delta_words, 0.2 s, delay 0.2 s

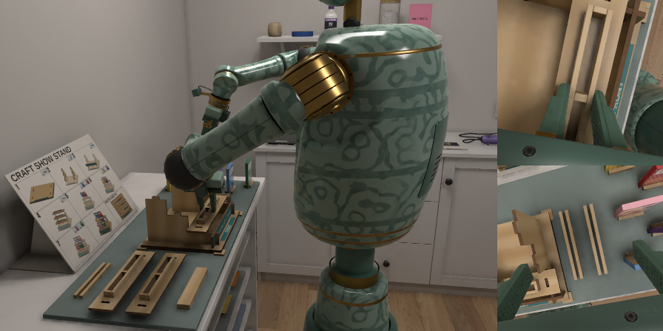R -146 396 1494, -34 94 6, 18 0 98, 110. L -131 546 1279, 5 95 30, 98 0 -18, 24. Base. Camera 636, -1 31 95, 100 2 0

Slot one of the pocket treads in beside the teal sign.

R right 0 L down 5 near 3 tipaway 0 close 24 B500500500
